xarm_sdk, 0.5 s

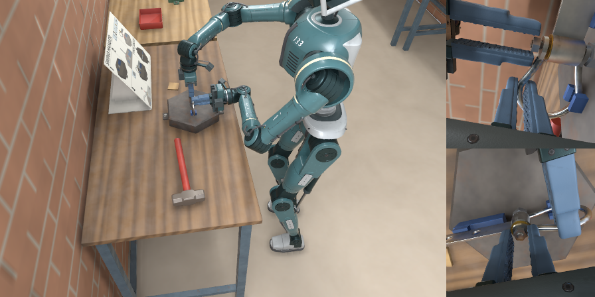R 511 -53 127, -1 0 -100, -18 98 0, 18. L 494 -6 120, 97 24 0, -1 5 -100, 9. Base. Camera 334 1164 1138, 2 -67 -75, -100 -3 0
right.set_servo_cartesian([511.2, -53.5, 126.7, 179.8, -0.3, -169.4])
right.set_gripper_position(140)
left.set_servo_cartesian([494.2, -5.6, 120.2, -89.8, 2.8, -76.4])
left.set_gripper_position(68)
base.move(0.0, 0.0, 0.0)

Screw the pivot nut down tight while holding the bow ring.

right.set_servo_cartesian([510.9, -53.2, 126.6, 179.8, -0.3, -158.6])
right.set_gripper_position(1)
left.set_servo_cartesian([494.1, -5.6, 120.5, -89.8, 2.8, -76.4])
left.set_gripper_position(1)
